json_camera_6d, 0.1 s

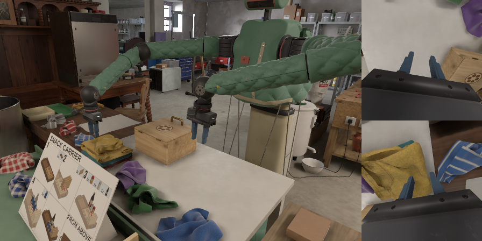R -451 67 1257, -2 94 35, -74 -25 63, 40. L 73 72 968, -7 92 39, -74 -31 60, 41. Camera 616, 2 -94 -35
{"right": {"position": [-0.451, 0.067, 1.257], "rotation": [-0.674, 0.242, -0.698, -0.738, -0.250, 0.627], "gripper": 0.040}, "left": {"position": [0.073, 0.072, 0.968], "rotation": [-0.673, 0.246, -0.698, -0.737, -0.309, 0.601], "gripper": 0.041}}

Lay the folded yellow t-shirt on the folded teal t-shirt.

{"right": {"position": [-0.450, 0.060, 1.250], "rotation": [-0.674, 0.251, -0.695, -0.738, -0.245, 0.628], "gripper": 0.041}, "left": {"position": [0.032, 0.064, 0.989], "rotation": [-0.672, 0.242, -0.700, -0.735, -0.333, 0.590], "gripper": 0.041}}
